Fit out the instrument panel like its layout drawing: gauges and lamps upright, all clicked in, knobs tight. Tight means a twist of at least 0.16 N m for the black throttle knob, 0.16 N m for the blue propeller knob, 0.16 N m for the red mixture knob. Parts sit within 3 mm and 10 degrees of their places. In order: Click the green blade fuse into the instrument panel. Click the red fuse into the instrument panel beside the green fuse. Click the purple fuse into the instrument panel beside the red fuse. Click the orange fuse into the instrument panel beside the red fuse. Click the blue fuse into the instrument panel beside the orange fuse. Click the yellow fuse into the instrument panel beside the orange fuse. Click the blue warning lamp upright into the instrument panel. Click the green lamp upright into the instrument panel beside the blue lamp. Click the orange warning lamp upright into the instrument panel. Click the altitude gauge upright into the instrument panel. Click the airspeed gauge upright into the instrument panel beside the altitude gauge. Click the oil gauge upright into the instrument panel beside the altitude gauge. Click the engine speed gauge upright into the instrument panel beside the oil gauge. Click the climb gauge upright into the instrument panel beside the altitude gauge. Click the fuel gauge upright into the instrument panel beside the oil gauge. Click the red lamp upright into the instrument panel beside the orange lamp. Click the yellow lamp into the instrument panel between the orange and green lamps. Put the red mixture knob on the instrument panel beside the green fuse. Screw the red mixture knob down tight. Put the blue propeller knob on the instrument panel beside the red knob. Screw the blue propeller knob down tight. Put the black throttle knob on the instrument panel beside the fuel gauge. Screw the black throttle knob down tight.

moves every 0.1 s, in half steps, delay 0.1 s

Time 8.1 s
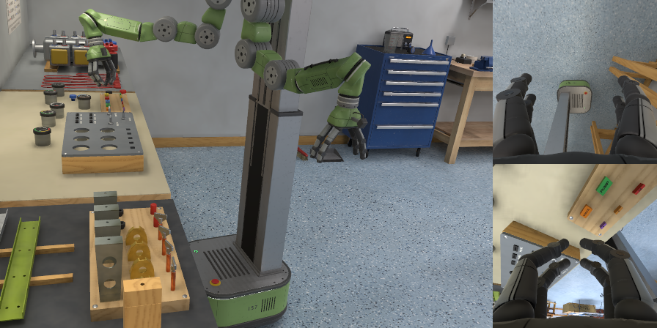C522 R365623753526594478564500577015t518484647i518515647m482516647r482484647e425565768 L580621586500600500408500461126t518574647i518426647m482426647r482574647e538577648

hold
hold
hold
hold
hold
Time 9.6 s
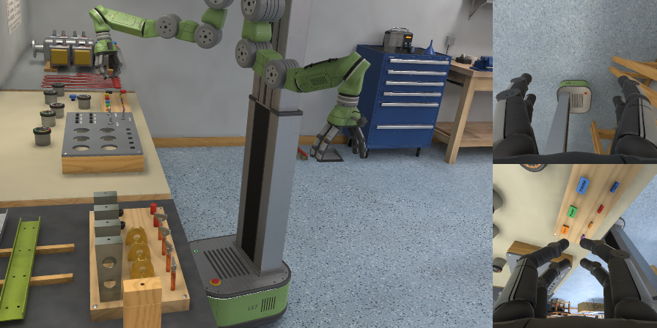C522 R365620782520594473579501561015t518484647i518515647m482516647r482484647e427562781 L580621587500600500408500461126t518574647i518426647m482426647r482574647e538577648

R503502601500520500500
R503500601500520500500
R504506600501522498500
R504516597503522500500
R504534590502520501500
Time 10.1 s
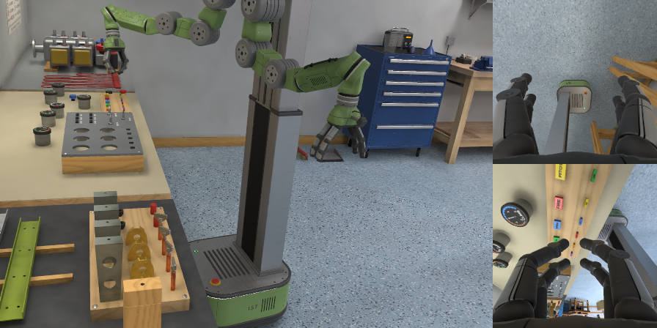C522 R366622809516594468590500544015t518484647i518515647m482516647r482484647e425561795 L580620587500600500408500461126t518574647i518426647m482426647r482574647e538577648

R504548580502520501500
R503556557502518501500
R501556533502516501500
R502546514503510502500
R502532504503506502500
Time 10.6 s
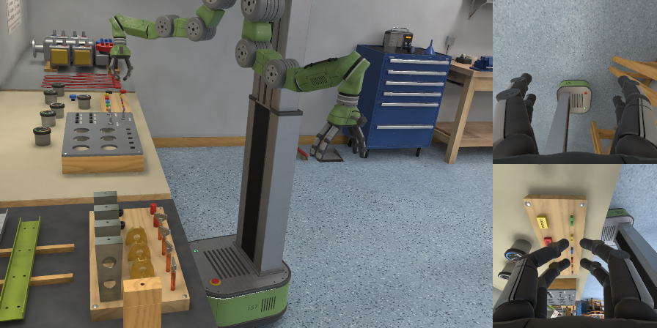C522 R366635823511594467595500530015t518484647i518515647m482516647r482484647e424568802 L580620587500600500408500461126t518574647i518426647m482426647r482574647e538577648

R502520497
R501510498
hold
R502502501
hold
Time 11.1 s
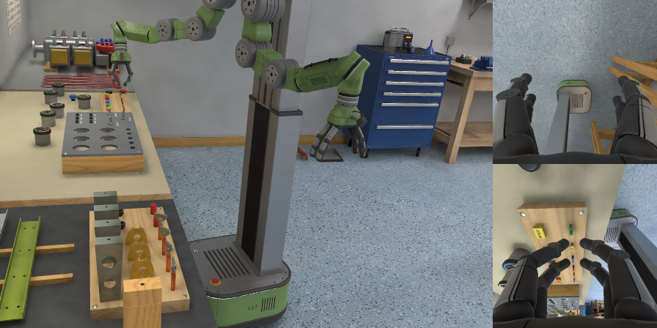C522 R366639823510594467596500529015t518484647i518515647m482516647r482484647e424570802 L580620587500600500408500461126t518574647i518426647m482426647r482574647e538577648

hold
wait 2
R501498498
hold
R501498498
hold
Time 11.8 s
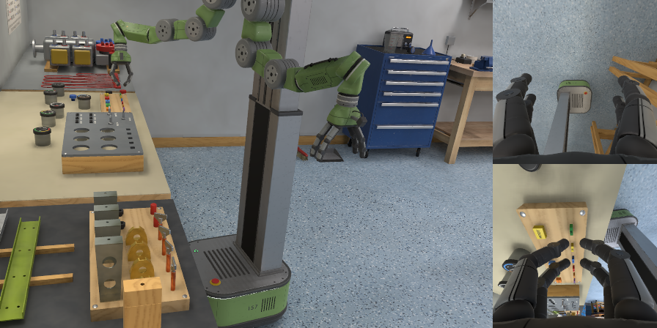C522 R366639823510594467596500529015t518484647i518515647m482516647r482484647e424570802 L580620587500600500408500461126t518574647i518426647m482426647r482574647e538577648

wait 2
R499502492
R495508484499500502500
R497516488
R499520494
R500524500
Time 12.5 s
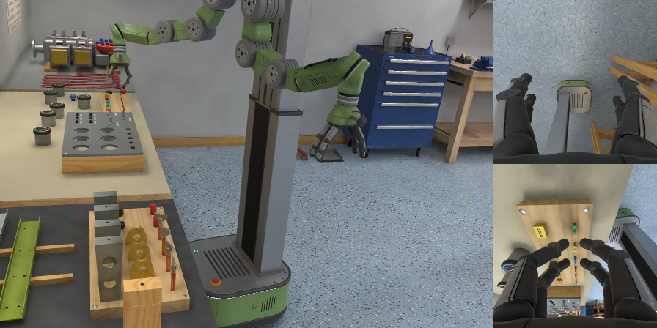C522 R365642820510594467596500529015t518484647i518515647m482516647r482484647e424572801 L580620587500600500408500461126t518574647i518426647m482426647r482574647e538577648

R502528501
R503528500500500500500
R502522501
R502514501
R503508500
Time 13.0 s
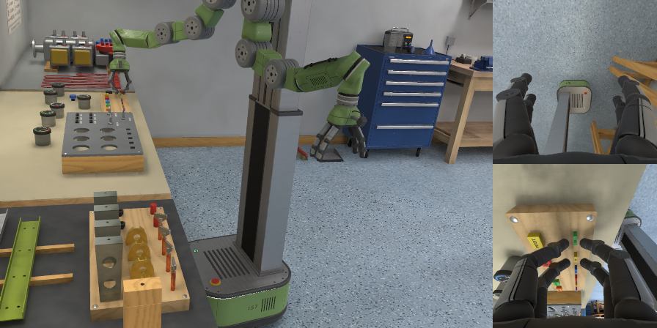C522 R365649820510594467596500529015t518484647i518515647m482516647r482484647e423573802 L580620587500600500408500461126t518574647i518426647m482426647r482574647e538577648

R503502500
hold
hold
Rt500503500i500497500m500496500r500504500
R500500500t500505500i500495500m500494500r500506500
Rt500505500i500494500m500494500r500506500
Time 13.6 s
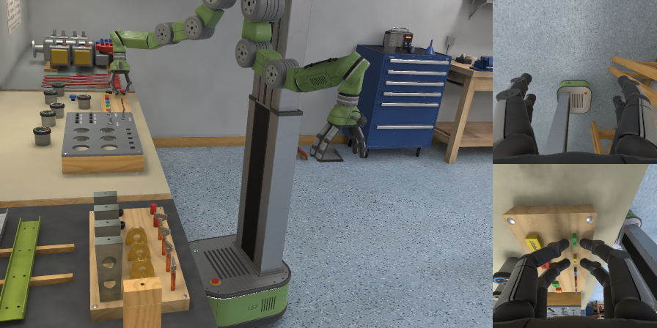C522 R365649820510594467596500529012t518486647i518514647m482514647r482486647e423574802 L580620587500600500408500461126t518574647i518426647m482426647r482574647e538577648

Rt500505500i500494500m500494500r500506500
Rt500505500i500494500m500494500r500506500
Rt500501500i500498499m500498499r500502499
Rt500514492i500477487m500479488r500521488
Rt500528482i500460470m500462471r500538471
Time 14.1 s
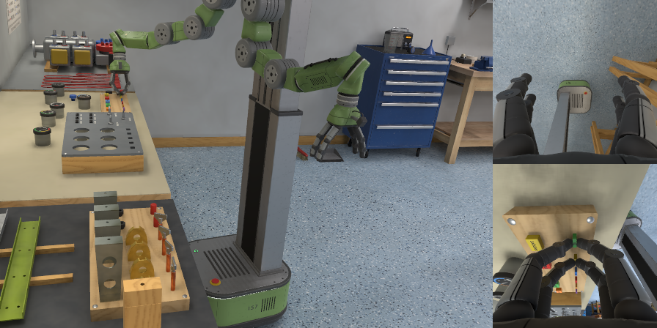C522 R365649820510594467596500529003t518491647i518509647m482507647r482493647e423574802 L580620587500600500408500461126t518574647i518426647m482426647r482574647e538577648

Rt500536472i500452456m500454457r500546457
Rt500535474i500453458m500455459r500545459
Ri500452458
hold
hold
R502494501
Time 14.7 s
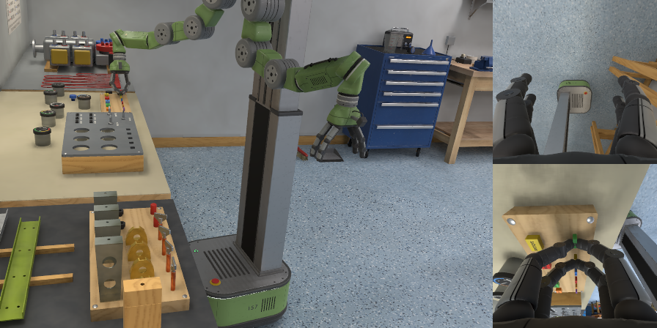C522 R365649820510594467596500529000t518493645i518508646m482504645r482496645e423574802 L580620587500600500408500461126t518574647i518426647m482426647r482574647e538577648

R502486501
R503480500
R502474497
R503458490
R502442480
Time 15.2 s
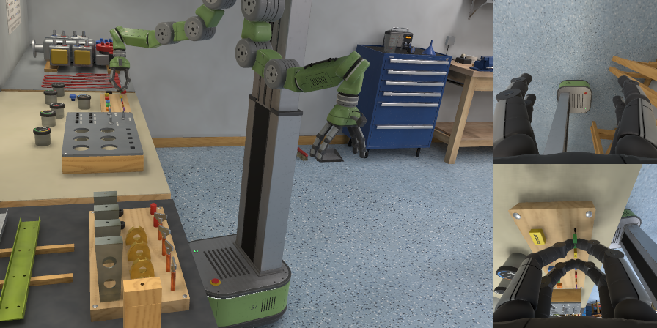C522 R365643819509594467596500529000t518493645i518508646m482504645r482496645e424573800 L580620587500600500408500461126t518574647i518426647m482426647r482574647e538577648

R501442454
R500450428
R500462408
R500474398
R502486395
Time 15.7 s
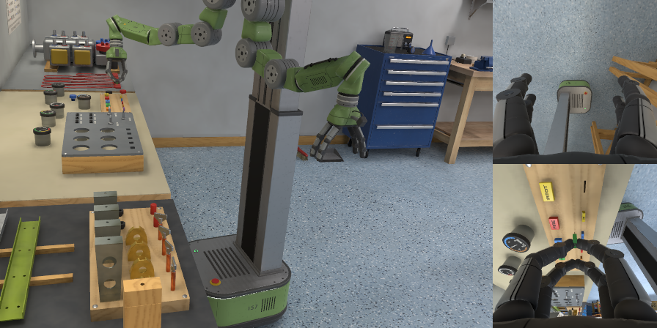C522 R365631797509594468596501529000t518493645i518508646m482504645r482496645e429574789 L580620587500600500408500461126t518574647i518426647m482426647r482574647e538577648

R502494392
R500498394
R500498394
R502498395
R502498395
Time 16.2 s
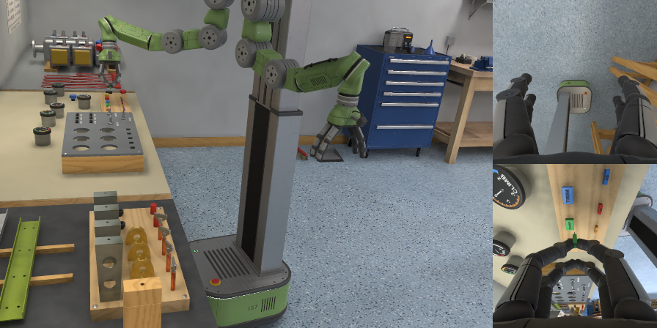C522 R364630770510594468596500529000t518493645i518508646m482504645r482496645e434579776 L580620587500600500408500461126t518574647i518426647m482426647r482574647e538577648

R499500396
R499500396e503508462
R501498397e501504464
R501498397
R501498397
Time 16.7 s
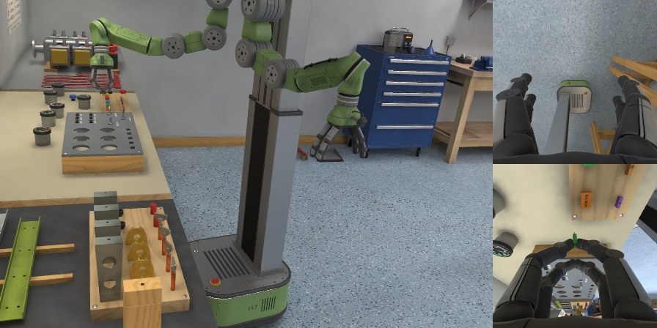C522 R364630741510594468596500529000t518493645i518508646m482504645r482496645e434582766 L580621586500600500408500461126t518574647i518426647m482426647r482574647e538577648

R501498397
R501500397
R501500400
R499500413
R501502431
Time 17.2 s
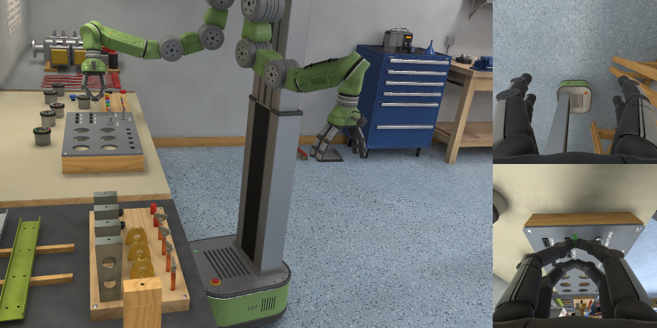C522 R364630713510594468596500529000t518493645i518508646m482504645r482496645e431582755 L580621586500600500408500461126t518574647i518426647m482426647r482574647e538577648

R501508454t500533476i500452457
R500510473
R500508490
R500508500
hold
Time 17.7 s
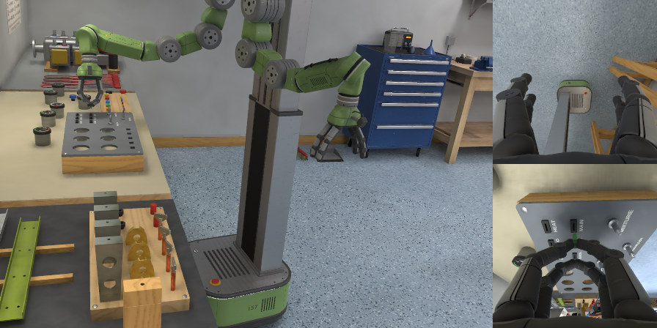C522 R364633706510594467596500529000t518493645i518508646m482504645r482496645e430582751 L580621586500600500408500461126t518574647i518426647m482426647r482574647e538577648

R502502504
hold
hold
R500498503
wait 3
R499500504
hold
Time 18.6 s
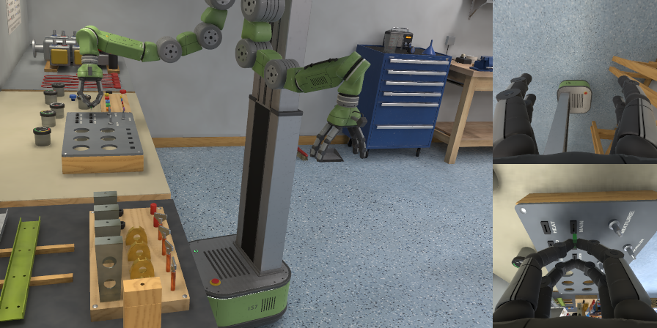C522 R364633706510594467596500529000t518493645i518508646m482504645r482496645e430583752 L580621586500600500408500461126t518574647i518426647m482426647r482574647e538577648

hold
R502498504
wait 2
R499508504
R496514505
R499512504
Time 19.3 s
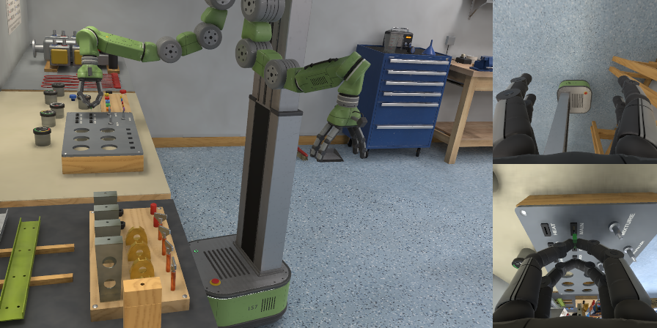C522 R363635706510594467596500529000t518493645i518508646m482504645r482496645e430583752 L580621586500600500408500461126t518574647i518426647m482426647r482574647e538577648

R500504503
hold
hold
hold
R500504503
R500508503
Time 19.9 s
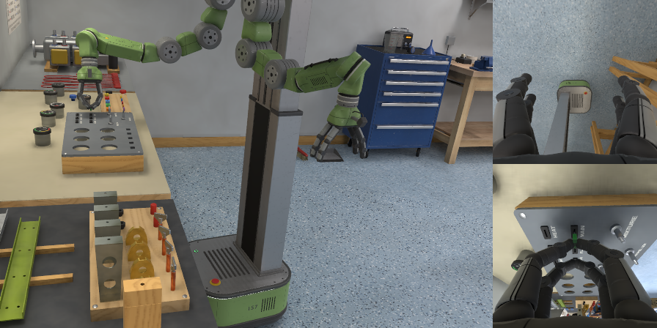C522 R363636706510594467596500529000t518493645i518508646m482504645r482496645e430583752 L580621586500600500408500461126t518574647i518426647m482426647r482574647e538577648

R500510503
R502510501
R502510501
R500508503
R500512503
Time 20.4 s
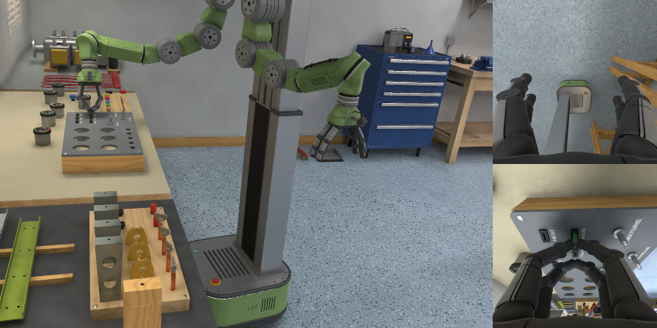C522 R363639706509594467596500529000t518493645i518508646m482504645r482496645e430584752 L580621586500600500408500461126t518574647i518426647m482426647r482574647e538577648

R500518503
R500522503
R501524506
R499520504
hold
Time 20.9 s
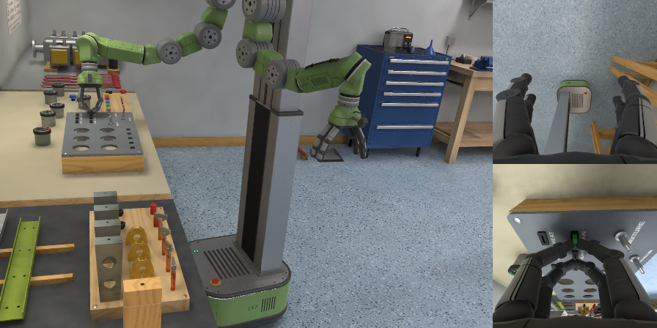C522 R363640706509594467596501529000t518494645i518508645m482504645r482496645e430584752 L580621586500600500408500461126t518574647i518426647m482426647r482574647e538577648

hold
R499508504t500519489i500471483m500473483r500527483
R499502504t500501500i500499500m500499500r500501500
R500500503t500499500i500501500m500501500r500499500
Rt500499500i500501500
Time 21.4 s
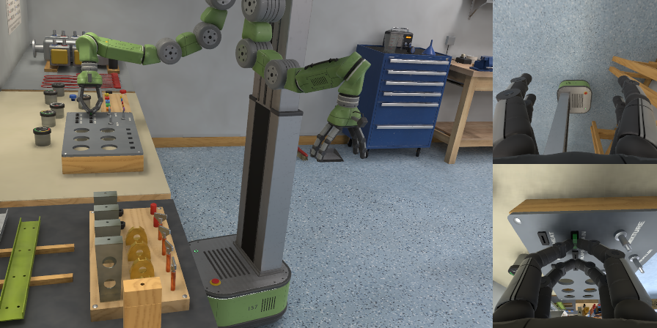C522 R363640706510594467596500529003t518491645i518511646m482507646r482493646e430584752 L580621586500600500408500461126t518574647i518426647m482426647r482574647e538577648

Rt500498499i500500499m500501499r500499499
Ri500500499
hold
R500498503
R500498503
R500494503
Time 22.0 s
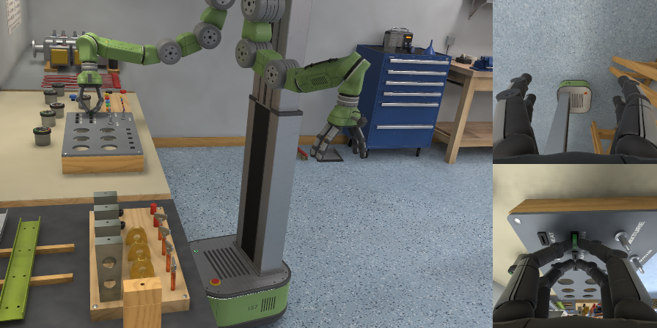C522 R363640706510594467596500529006t518490645i518511646m482508645r482492645e430585752 L580621586500600500408500461126t518574647i518426647m482426647r482574647e538577648

R500490503
R502482504
R503474507t500498500i500503500m500504500r500496500
R504474528t500496501i500504501m500506501r500494501
R508478553t500496502m500507502r500493502
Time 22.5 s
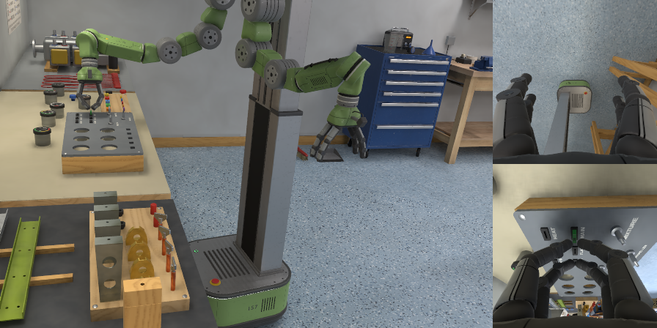C522 R363635709509594467596501529010t518488645i518513646m482511645r482489645e431584753 L580621586500600500408500461126t518574647i518426647m482426647r482574647e538577648

R512486575t500497502
R515492588t500498501
R517496596i500501500
R516498601m500501500r500499500
R516500603
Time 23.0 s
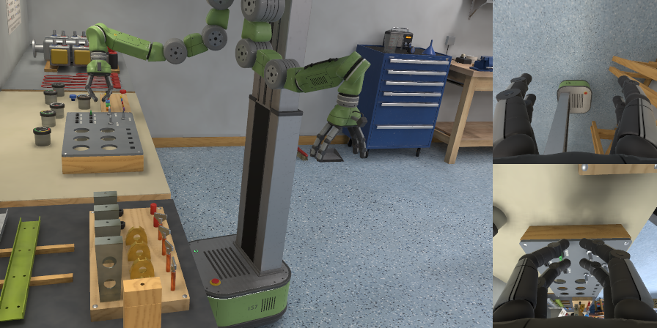C522 R368633735509594466596501528015t518484647i518515646m482515647r482485647e437585763 L580621587500600500408500461126t518574647i518426647m482426647r482574647e538577648

R516500603
R516500603
R516500603
R516502603
R516504603
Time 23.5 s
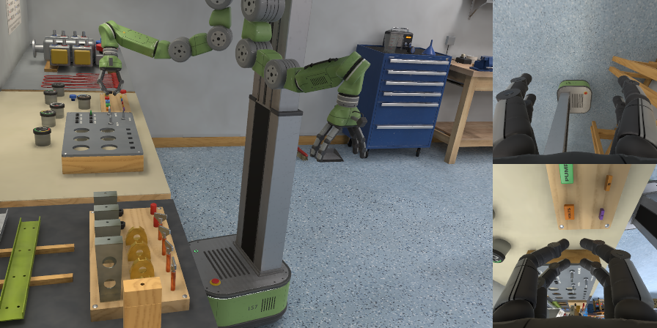C522 R372633760509594466596501528015t518484647i518516646m482516647r482484647e442584772 L580621587500600500408500461126t518574647i518426647m482426647r482574647e538577648

R516510603
R516516598
R513522581
R510528561
R506530536
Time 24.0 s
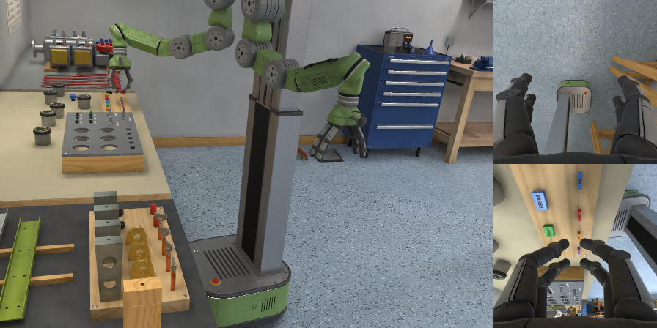C522 R375638783510594466596501529015t518484647i518516646m482516647r482484647e442583780 L580620587500600500408500461126t518574647i518426647m482426647r482574647e538577648

R503528517
R502520504
R502510501
R502504501
hold
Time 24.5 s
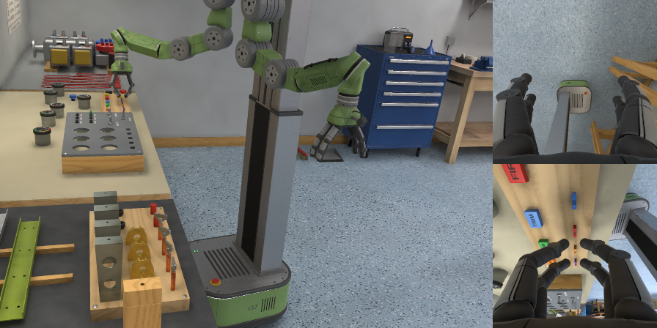C522 R376643785510594467596500529015t518484647i518516646m482516647r482484647e442585780 L580621587500600500408500461126t518574647i518426647m482426647r482574647e538577648

R502500501
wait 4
R501500498
hold
hold
hold
R502512501
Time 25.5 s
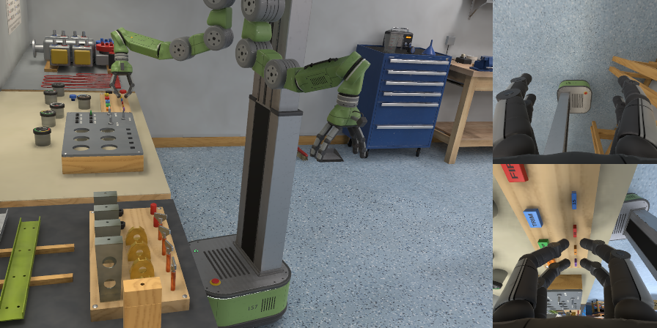C522 R376643784510594467596500529015t518484647i518516646m482516647r482484647e442585780 L580621587500600500408500461126t518574647i518426647m482426647r482574647e538577648

R502524501
R500526500
R499522502
R502518501
R502510501
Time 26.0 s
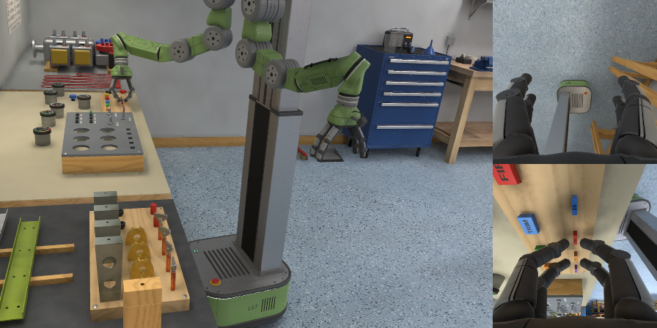C522 R375649784510594467596500529015t518484647i518516646m482516647r482484647e442588780 L580621587500600500408500461126t518574647i518426647m482426647r482574647e538577648

hold
R502500501
Rt500503500i500498500m500497500r500503500
Rt500505500i500496500m500495500r500505500
Rt500505500i500496500m500495500r500505500
Rt500505500i500495500m500495500r500505500
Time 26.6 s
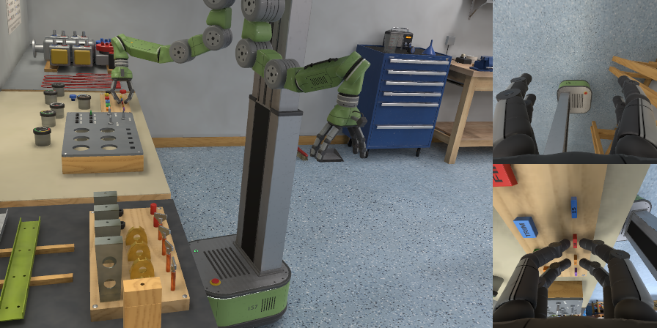C522 R376650784510594467596500529009t518488647i518513646m482513647r482487647e442588780 L580621587500600500408500461126t518574647i518426647m482426647r482574647e538577648

Rt500505500i500495500m500495500r500505500
Rt500505500i500495500m500495500r500505500
Rt500501499i500499499m500499499r500501499
Rt500515492i500478488m500480489r500520489
Rt500528481i500460471m500463472r500537472
Rt500536472i500452457m500454458r500546458
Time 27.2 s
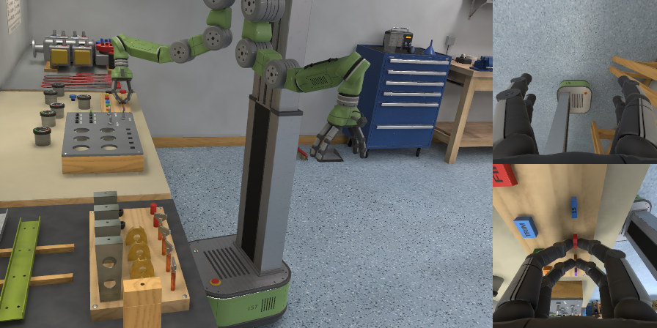C522 R376650784510594467596500529000t518493646i518509646m482505645r482495645e442588780 L580621587500600500408500461126t518574647i518426647m482426647r482574647e538577648

Rt500535473i500453458m500455459r500545459
Rt500534474i500453459m500456460r500544460
Rt500533475
hold
hold
R502494501
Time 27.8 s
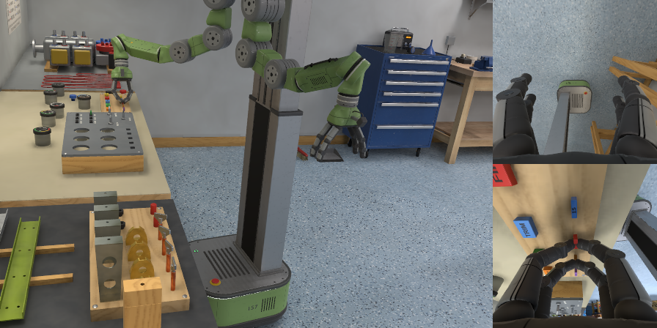C522 R376650784510594467596500529000t518494645i518509645m482504644r482496644e442588780 L580621587500600500408500461126t518574647i518426647m482426647r482574647e538577648

R502488501
R500482503
R500474500
R500460490
R499448477
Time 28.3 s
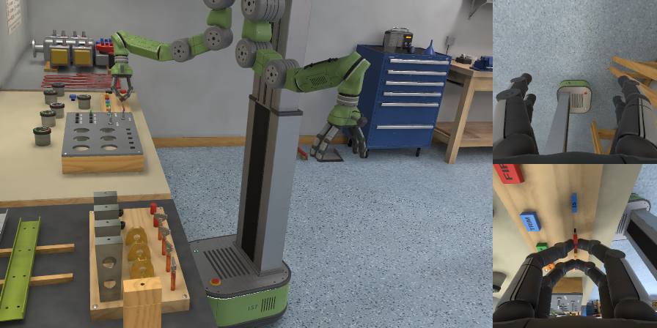C522 R375642783509594467596501529000t518494645i518509645m482504644r482496644e442586780 L580620587500600500408500461126t518574647i518426647m482426647r482574647e538577648

R495446452
R493454428
R492468413e498490472
R490480404
R491488400
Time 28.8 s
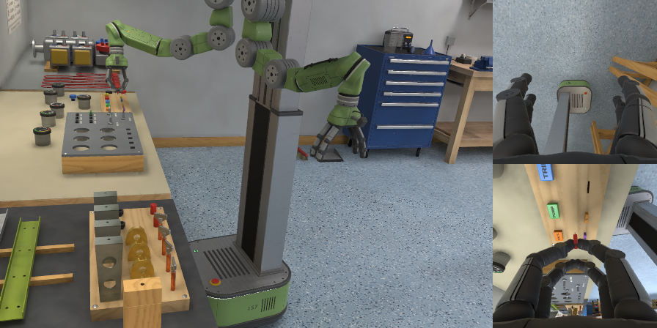C522 R373633764510594468596500529000t518494645i518509645m482504644r482496644e443583773 L580621587500600500408500461126t518574647i518426647m482426647r482574647e538577648

R491496400498500499500
R490498399
R490498399
R491498400
R491498400
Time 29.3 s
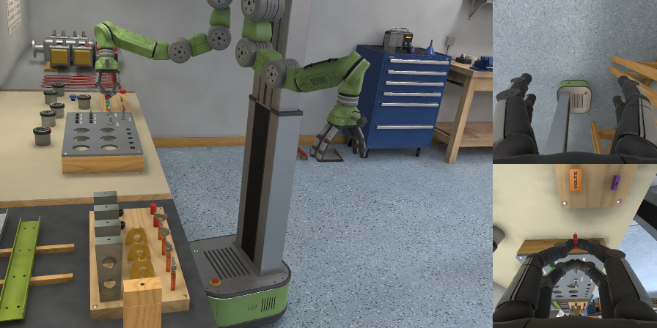C522 R370632732510594468596499529000t518494645i518509645m482504644r482496644e439585764 L580621586500600500408500461126t518574647i518426647m482426647r482574647e538577648

R491498400
R490498401
R490500401499500502500
R489502403
R492502415
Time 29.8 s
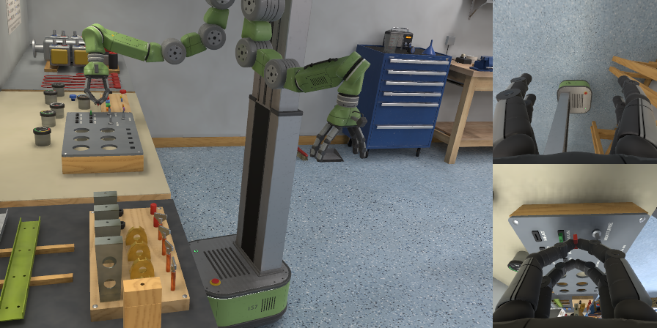C522 R367632705511594468596499529000t518494645i518509645m482504644r482496644e433584752 L580621586500600500408500461126t518574647i518426647m482426647r482574647e538577648

R495504432
R496508455
R496508475
R499508492
R500508500
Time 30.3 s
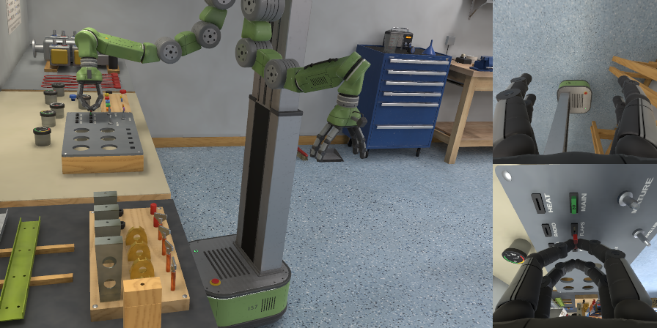C522 R366635695510594468596499529000t518494645i518509645m482504644r482496644e430583747 L580621586500600500408500461126t518574647i518426647m482426647r482574647e538577648

R499504504
R499502504
hold
Rt501533476i499452458
hold
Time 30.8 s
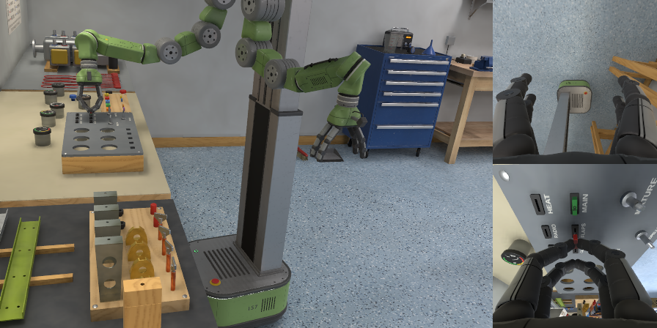C522 R366636695510594467596500529000t518494645i518509645m482504644r482496644e430583747 L580621586500600500408500461126t518574647i518426647m482426647r482574647e538577648

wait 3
R502498504
hold
hold
R500506503
R500512503
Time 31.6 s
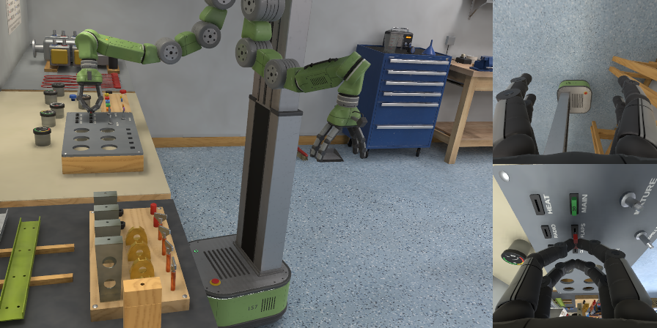C522 R366636696510594467596500529000t519494645i518509645m482504644r482496644e430583747 L580621586500600500408500461126t518574647i518426647m482426647r482574647e538577648

R500512503
R500508503
R500508503
R503508502
R503512502
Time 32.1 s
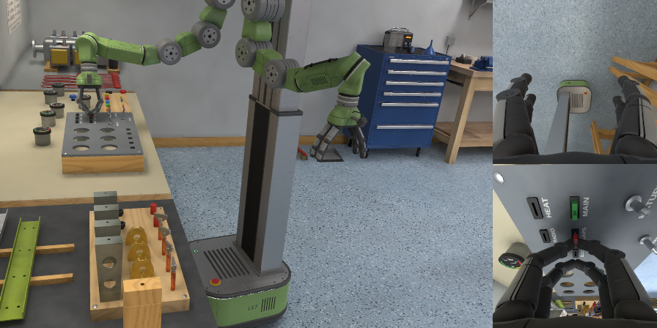C522 R366639696510594467596500529000t519494645i518509645m482504644r482496644e430584747 L580621586500600500408500461126t518574647i518426647m482426647r482574647e538577648

R500518503
R502522504
R502526504
hold
hold
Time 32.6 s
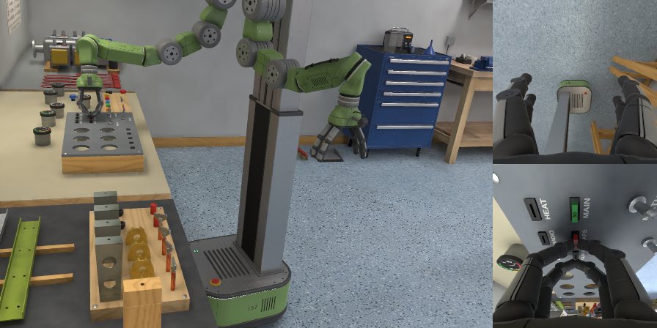C522 R366640695509594467596501529000t519494645i518509645m482504644r482496644e430584747 L580621587500600500408500461126t518574647i518426647m482426647r482574647e538577648

Rt500534474i500453460
hold
R502516504t500527482i500461473m500464473r500536473
R502508504t500510495i500485493m500486493r500514493
R502500504t500499500i500500501m500500501r500500501
R502500504t500499500i500501500m500501500r500499500
Rt500499499i500501499m500501499r500499499
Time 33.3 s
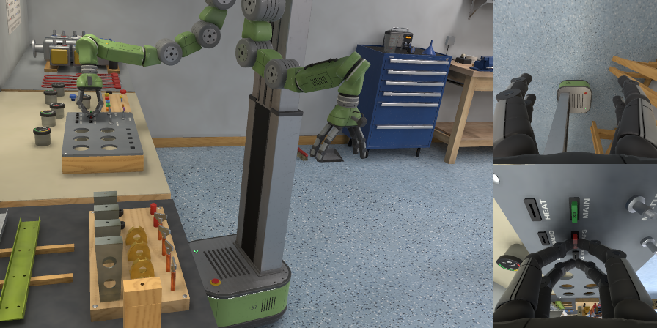C522 R366640695510594468596500529003t518492645i518511646m482507646r482493646e430585747 L580621586500600500408500461126t518574647i518426647m482426647r482574647e538577648

Rt500499500i500501500m500501499r500499499
Ri500501499
Rt500499500i500501500
R500498503i500499500
R500498503i500498500
R500494503
